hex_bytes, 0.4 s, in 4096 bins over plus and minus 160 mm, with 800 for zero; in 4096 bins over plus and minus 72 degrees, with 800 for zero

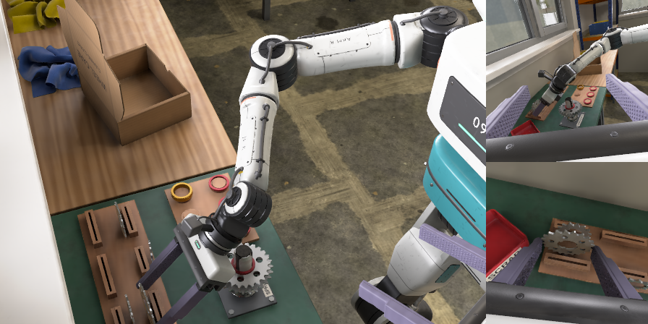R -157 1049 645, -64 71 -29, -41 0 91, 82. L 213 770 539, -71 14 69, 70 4 71, 128. Camera 1099, 0 73 69, 100 0 0

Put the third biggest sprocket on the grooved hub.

88A80077580080480A673800800800800800800000
